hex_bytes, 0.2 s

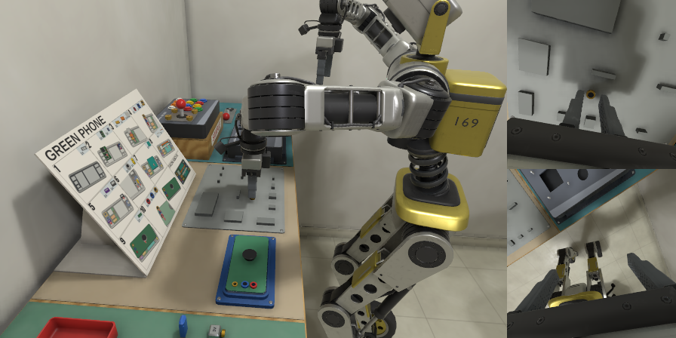R 227 224 1051, 0 100 0, 37 0 93, 110. L 5 470 757, 0 100 0, 7 0 100, 25. Base. Camera 496, 1 47 88, 100 -2 0

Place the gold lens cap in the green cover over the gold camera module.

8008008008008008000007FF800866800800800C5C800800800
